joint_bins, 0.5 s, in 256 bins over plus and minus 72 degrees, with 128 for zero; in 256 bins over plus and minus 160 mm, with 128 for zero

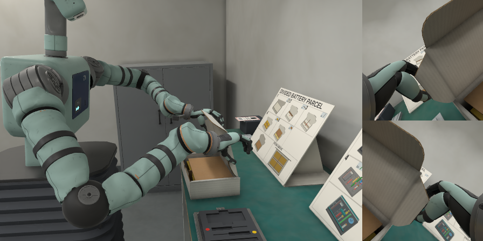R joints 32 42 -29 111 26 -47 60, 579 -142 145, 50 33 -80, 81 16 56, 36, tips 9 15 104, 18 63 105, 4 64 105. L joints 61 66 -75 117 4 -57 124, 561 159 142, 53 -28 -80, -82 7 -57, 35, tips 9 -16 104, 17 -64 105, 3 -64 105. Torso joints 237. Base. Camera 373 -940 463, 5 97 -25, 100 -6 -4

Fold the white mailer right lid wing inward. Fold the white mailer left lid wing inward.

142 151 106 123 163 166 106 116 130 128 128 128 128 128 128 128 128 127 134 130 123 107 176 125 118 130 128 128 128 128 128 128 128 128 128 128 128 128
